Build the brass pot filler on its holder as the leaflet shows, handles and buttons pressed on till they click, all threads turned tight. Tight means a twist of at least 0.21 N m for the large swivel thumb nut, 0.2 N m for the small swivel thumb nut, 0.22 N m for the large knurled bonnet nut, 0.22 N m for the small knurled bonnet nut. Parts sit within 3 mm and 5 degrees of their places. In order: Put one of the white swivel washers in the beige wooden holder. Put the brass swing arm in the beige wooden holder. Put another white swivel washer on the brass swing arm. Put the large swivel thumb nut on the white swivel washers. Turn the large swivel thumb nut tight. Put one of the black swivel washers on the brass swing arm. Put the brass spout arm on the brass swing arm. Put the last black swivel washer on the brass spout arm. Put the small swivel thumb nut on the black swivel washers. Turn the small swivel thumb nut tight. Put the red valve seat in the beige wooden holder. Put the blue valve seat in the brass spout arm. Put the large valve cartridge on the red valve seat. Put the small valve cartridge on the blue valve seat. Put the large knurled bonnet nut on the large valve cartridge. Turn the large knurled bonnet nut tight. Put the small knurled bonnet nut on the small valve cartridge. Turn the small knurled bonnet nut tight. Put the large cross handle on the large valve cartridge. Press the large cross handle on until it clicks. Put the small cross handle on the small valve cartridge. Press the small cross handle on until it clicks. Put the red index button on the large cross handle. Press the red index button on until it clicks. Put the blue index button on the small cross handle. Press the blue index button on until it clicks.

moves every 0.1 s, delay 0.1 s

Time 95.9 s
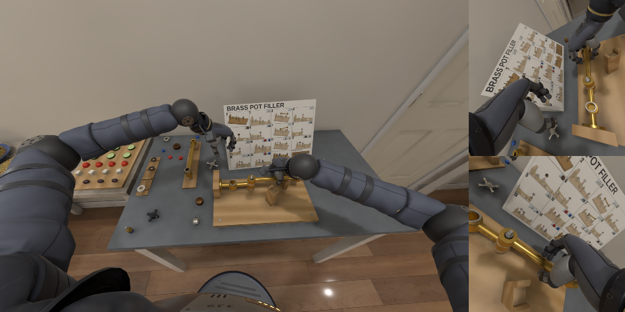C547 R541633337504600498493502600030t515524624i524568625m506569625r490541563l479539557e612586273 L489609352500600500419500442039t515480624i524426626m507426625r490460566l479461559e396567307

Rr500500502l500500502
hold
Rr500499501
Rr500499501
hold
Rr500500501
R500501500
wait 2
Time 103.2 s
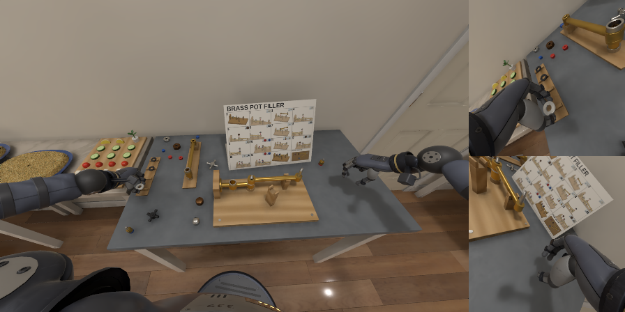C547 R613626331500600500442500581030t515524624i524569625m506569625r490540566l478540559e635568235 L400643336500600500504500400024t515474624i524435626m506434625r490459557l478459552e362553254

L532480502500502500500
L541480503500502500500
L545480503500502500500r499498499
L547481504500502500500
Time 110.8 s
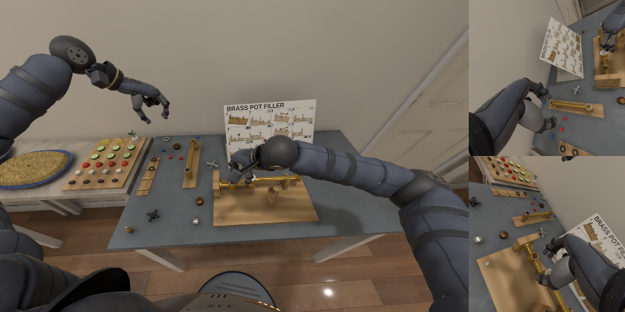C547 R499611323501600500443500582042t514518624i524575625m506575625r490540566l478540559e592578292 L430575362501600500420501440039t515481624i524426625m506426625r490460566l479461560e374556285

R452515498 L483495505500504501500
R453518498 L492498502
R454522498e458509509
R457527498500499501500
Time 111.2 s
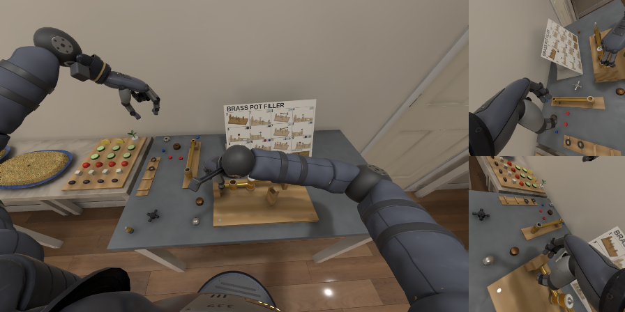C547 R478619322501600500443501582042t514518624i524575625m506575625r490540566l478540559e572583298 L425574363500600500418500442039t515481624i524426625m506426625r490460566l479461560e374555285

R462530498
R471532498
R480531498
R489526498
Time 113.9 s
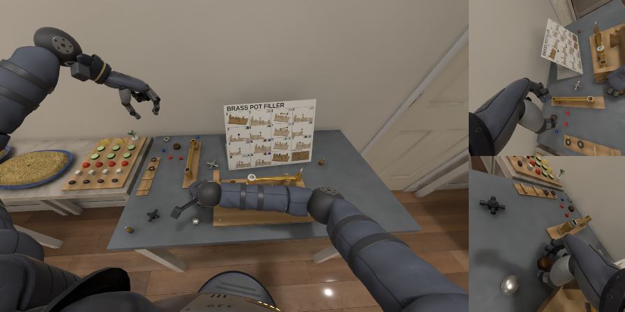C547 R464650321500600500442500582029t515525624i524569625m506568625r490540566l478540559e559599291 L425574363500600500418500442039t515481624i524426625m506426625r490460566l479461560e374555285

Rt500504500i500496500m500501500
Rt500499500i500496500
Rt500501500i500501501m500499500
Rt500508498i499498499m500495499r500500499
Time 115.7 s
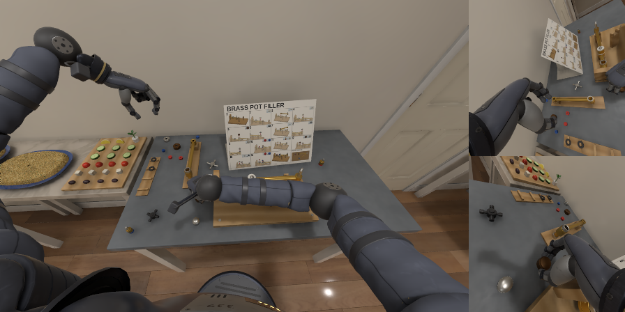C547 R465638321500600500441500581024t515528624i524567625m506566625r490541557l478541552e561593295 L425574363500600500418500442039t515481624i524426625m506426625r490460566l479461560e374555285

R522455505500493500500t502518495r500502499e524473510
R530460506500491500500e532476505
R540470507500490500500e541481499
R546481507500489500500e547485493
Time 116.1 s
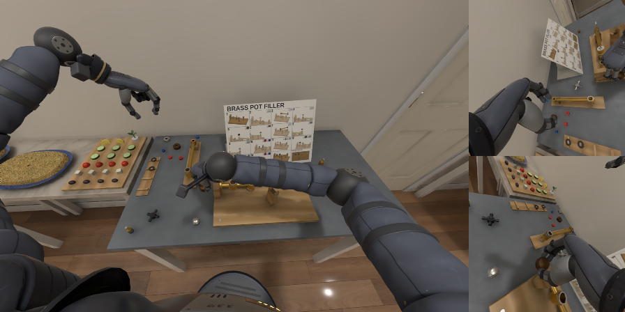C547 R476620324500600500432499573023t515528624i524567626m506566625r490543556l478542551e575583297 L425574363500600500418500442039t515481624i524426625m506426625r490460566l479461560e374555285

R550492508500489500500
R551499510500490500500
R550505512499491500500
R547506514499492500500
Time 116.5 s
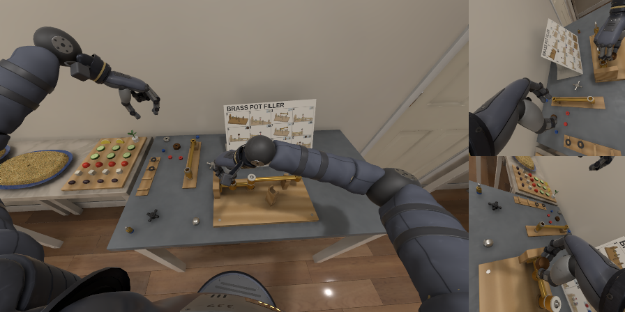C547 R497617328500600501421499562023t515528624i524567626m506566625r490543556l478542551e595580289 L425573363500600500418500442039t515481624i524426625m506426625r490460566l479461560e374555285

R541506515500494500500
R534504514500495499500
R524503512500496499500
R514503508
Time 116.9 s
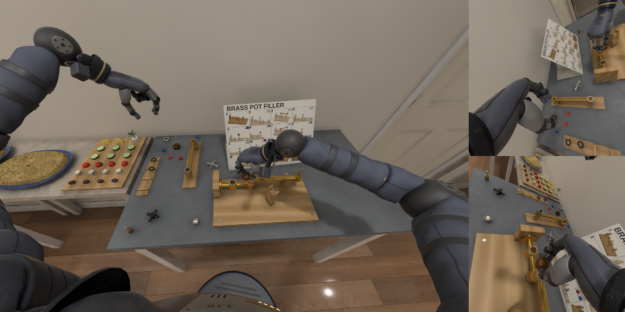C547 R514619334500600500416500555023t515528624i524567626m506566625r490543556l478542551e605579283 L425573363500600500418500442039t515481624i524426625m506426625r490460566l479461560e374555285

R507503504
hold
hold
hold
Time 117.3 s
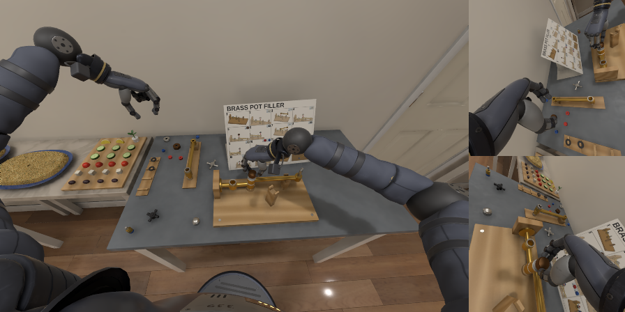C547 R517620335500600500416500554023t515528624i524567626m506566625r490543556l478542551e606579282 L425574363500600500418500442039t515481624i524426625m506426625r490460566l479461560e374555285

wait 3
R500499500499499500500
R500499501497499499500
R499499501496500499500
R499500501496500499500
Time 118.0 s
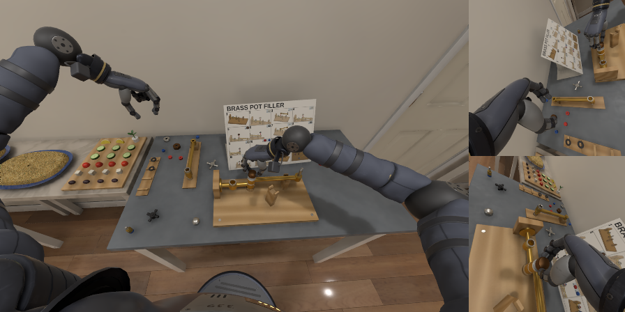C547 R517620335501600497415503553023t515528624i524567626m506566625r490543556l478542551e605578283 L425574363500600500418500442039t515481624i524426625m506426625r490460566l479461560e374555285

R500500501497500499500
R500500501497500498500
R500500501497500498500
R500500501497500499500
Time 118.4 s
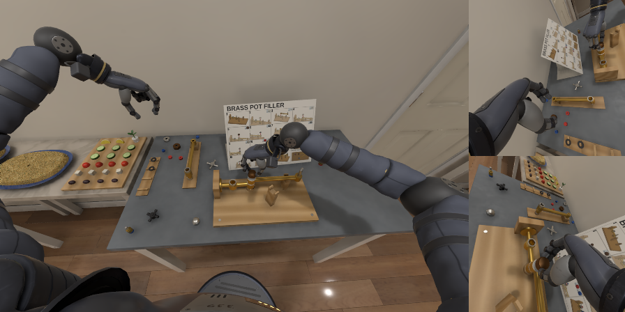C547 R517620336504600492415507553023t515528624i524567626m506566625r490543556l478542551e603578285 L425573363500600500418500442039t515481624i524426625m506426625r490460566l479461560e374555285

R500502501
R500505500
R500506499
R500505499
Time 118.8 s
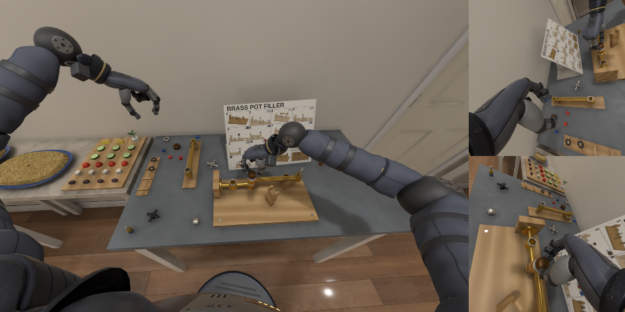C547 R517622336504599490415508553023t515528624i524567626m506565625r490543556l478542551e602578285 L425574363500600500418500442039t515481624i524426625m506426625r490460566l479461560e374555285

hold
hold
hold
R500504499503501501500t501509498i499495499m500497499
R500504497506500502500t500501500i500501500m500500501
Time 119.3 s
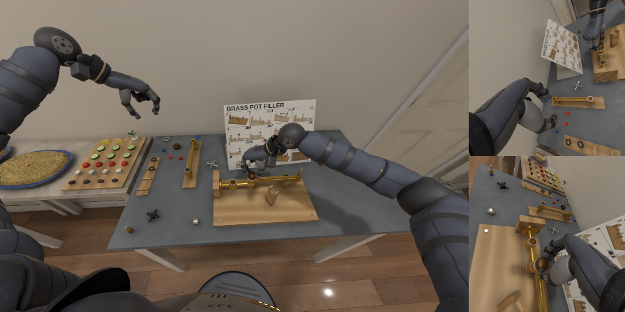C547 R517622336503600491415508553023t515528624i524567626m506565625r490543556l478542551e603579285 L425574363500600500418500442039t515481624i524426625m506426625r490460566l479461560e374555285

R500504497506500502500t500501500i500500501m500500501
R500505497505503502500i500499500m500499500
R500505497503519501500
R500503497501536500500e497514496
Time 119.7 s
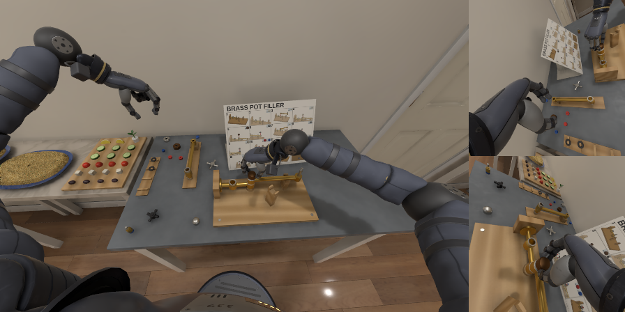C547 R517623335500600500419500558026t515526625i524567626m506566626r490543556l478542551e605581282 L425574363500600500418500442039t515481624i524426625m506426625r490460566l479461560e374555285

R499501498500546500500t501503499
R499501499500551500500m500497499
R500501499500554500500t501504499m500496498
R499501499500555500500
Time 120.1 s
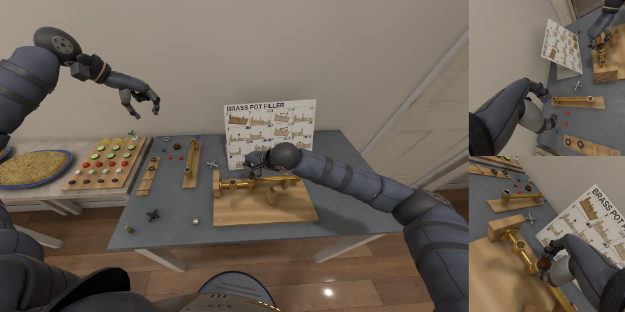C547 R516624335500600500475500597026t514526624i524567626m506567626r490543556l478542551e596589285 L425573363500600500418500442039t515481624i524426625m506426625r490460566l479461560e374555285

R499501499500553499500t501505499i499496499m501497499r500497510l501497508e454514517
R499500499500550499500t501510498i499493498m500495499r500497508l501498507e454509516
R499500499500541499500t501508498i499495499m500496499r500500502l500500502e465492518
R499500499500523499500t500501500i500499500m499499500r500500496l500501498e483487513
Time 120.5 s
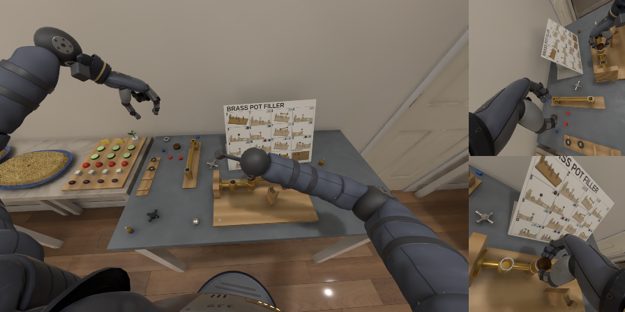C547 R516624335499600500548500588025t514527624i524567626m506568625r490540563l479539557e579592292 L425574363500600500418500442039t515481624i524426625m506426625r490460566l479461560e374555285

R500500499500508499500t500498500i500502500m500501500r500502494l500502494
Rt501497500i500503500m500502500l500501496
Rt501496500i500504500m500503500r500502497
Rt501495500i500507500m500505500r500500499
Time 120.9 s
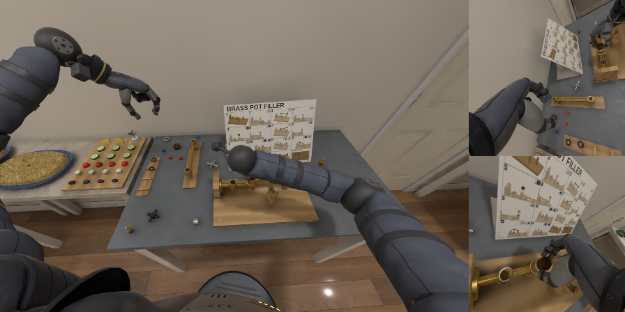C547 R516624335500600500559500581030t514525624i525569626m506569625r490543557l478542552e577590293 L425574363500600500418500442039t515481624i524426625m506426625r490460566l479461560e374555285

Ri499505500r500499504l501498503
Ri499502500
Rr500499503l501498505
Rr500497504
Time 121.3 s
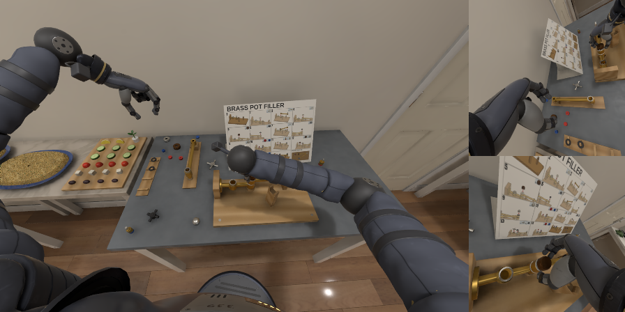C547 R516624335500600500559500581039t515521624i524574626m506574626r490542560l479540554e578590293 L425574363500600500418500442039t515481624i524426625m506426625r490460566l479461560e374555285

R500497500r500498504
R500489500l500500502e503486506
R499482500501498500500r500500502l500500502e506475510
R499481500503496501500e507472509
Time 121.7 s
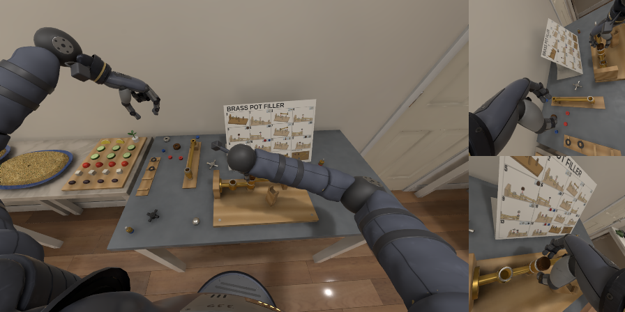C547 R516621335500600500559500581039t515520624i524574626m506574626r490539564l479539557e578584295 L425574363500600500418500442039t515481624i524426625m506426625r490460566l479461560e374555285

R498485500506493501500r500501501l500500502e509477505
R497490501508490500500r500501501e510479503
R495494500508488500500e510481502
R495497501509488500500e510486500
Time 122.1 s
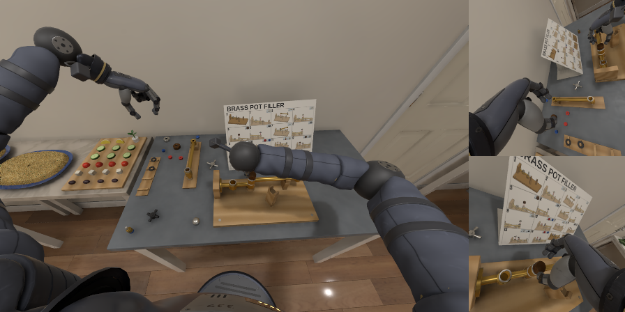C547 R514615336499600510548492587039t515520624i524574626m506574626r490540566l478539559e583575297 L425574363500600500418500442039t515481624i524426625m506426625r490460566l479461560e374555285

R495499501509488499500
R495499501509488499500
R496499501509488499500
R496499500509489498500
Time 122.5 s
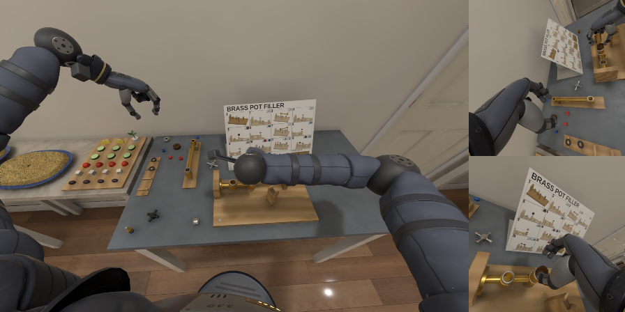C547 R512615337498597523532479593039t515520624i524574626m506574626r490540566l478539560e587573296 L425574363500600500418500442039t515481624i524426625m506426625r490460566l479461560e374555285

R496500500508491498500
R497500501506493498500
R498500501504495499500
R499500500502497500500
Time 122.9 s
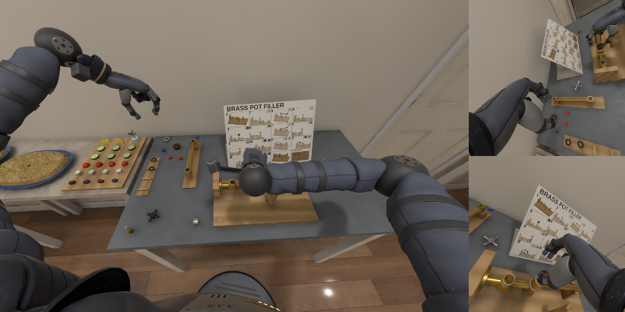C547 R511614337497594533519468593039t515520624i524574626m506574626r490540566l478539560e588572295 L425574363500600500418500442039t515481624i524426625m506426625r490460566l479461560e374555285

R500500500501499500500
hold
hold
Rt501500500i500501500
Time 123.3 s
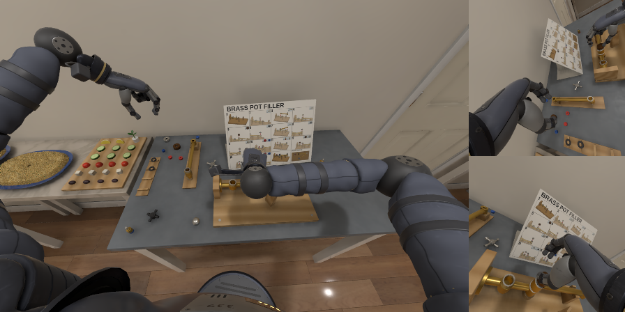C547 R510614337497594534517467593039t515520624i524574626m506574626r490540566l478539560e589572295 L425574363500600500418500442039t515481624i524426625m506426625r490460566l479461560e374555285

Rt521510500i501510500m501507502r500500502
Rt545530490i502537494m501530503r499503524l501498508
Rt551551474i503557481m500551496r495536552l495513535
Rt531563458i502554474m498564479r492588540l484552542
Rt503556457i501534477m498544479r493596511l478577520
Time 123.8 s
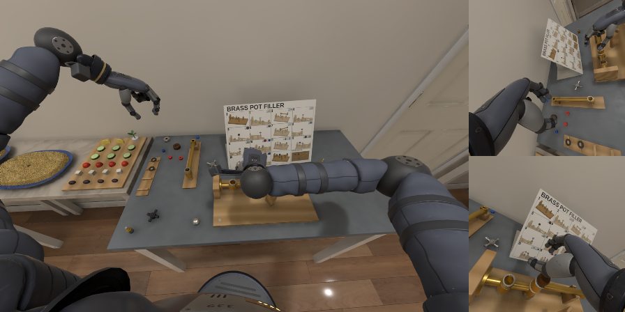C547 R510615337497594534517467593046t566556610i526620616m506614627r488554607l479542583e589572295 L425574363500600500418500442039t515481624i524426625m506426625r490460566l479461560e374555285

Rt487536472m498522486r497570481l485566496
Rt491515488i499502498m499509493r501518490l492531488
Rt496499501i495484514m499493505r501500499l499508495
Rt495483512i490454528m499451518r501472514l501491506
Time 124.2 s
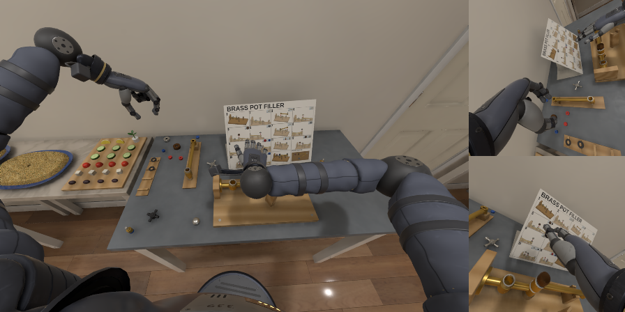C547 R510614337497594534517467593029t561601575i526641600m504649607r483638605l458615592e589572295 L425574363500600500418500442039t515481624i524426625m506426625r490460566l479461560e374555285

Rt484468514i492424525m500408499r504425506l509455512
Rt472457506i496424511m502410461r506409469l517428488
Rt468459494i499453500m503446453r506433452l516437463
Ri500481497r503476456l515469460
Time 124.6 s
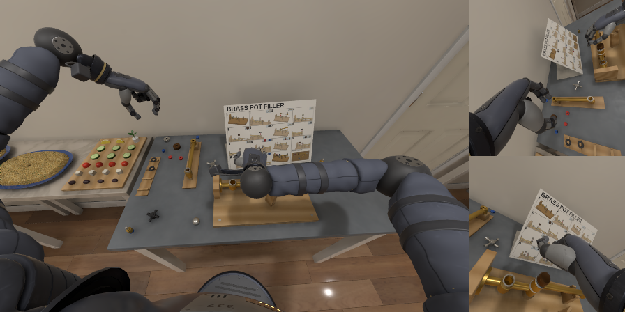C547 R510615337497594534517467593000t539566587i517561628m505549595r488549598l466552595e589572295 L425574363500600500418500442039t515481624i524426625m506426625r490460566l479461560e374555285

Rt488486495l506495476
Rm500500495r500500493
R500502500t498498499i501495499l500501496
R500508500l500500498
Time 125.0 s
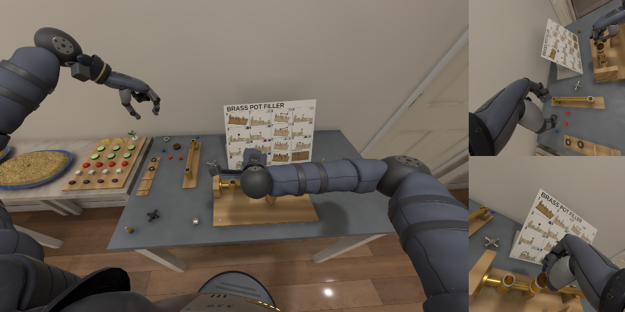C547 R510615337497594534517467593000t522545581i517552626m506544576r490540567l478539561e589573295 L425574363500600500418500442039t515481624i524426625m506426625r490460566l479461560e374555285

R500515500i500497499e500506499
R500519500e499507499
R500519499e499509498
R500515499e499508498
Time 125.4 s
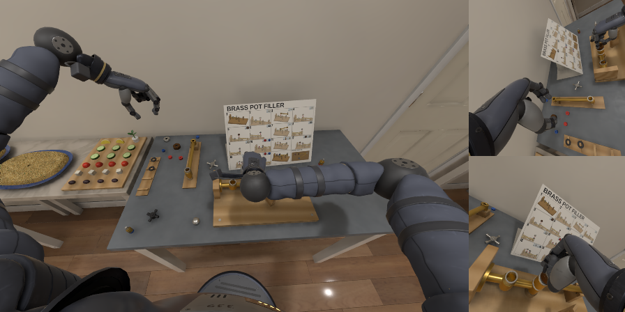C547 R510621337497594534517467593000t521544580i517547624m506544575r490540566l478539560e588576295 L425574363500600500418500442039t515481624i524426625m506426625r490460566l479461560e374555285

R503510502e502504498
R511505509e509498496
R517501510
R516500499
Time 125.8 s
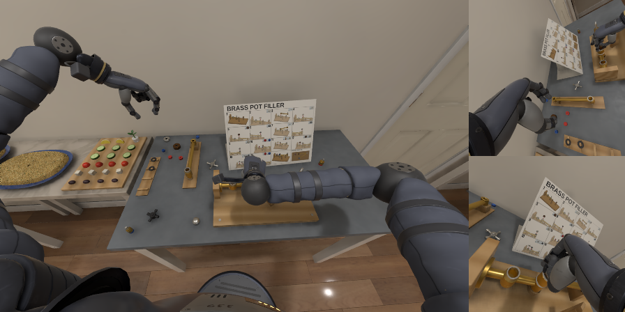C547 R514625340497594534517467593000t521544580i517547624m506544575r490540566l478539560e592576293 L425574363500600500418500442039t515481624i524426625m506426625r490460566l479461560e374555285

R512500488
R510500487
R511501487
R514501482i501495499
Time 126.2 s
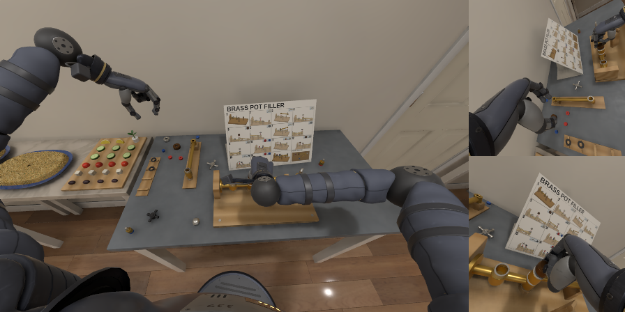C548 R519625337497594535518466593000t521544580i516555627m506544575r490540566l478539560e597576289 L425574363500600500418500442039t515481624i524426625m506426625r490460566l479461560e374555284

R512500477i502490497e512499493
R498500477i502490497
R485500485i501495498
R482501499i499500500
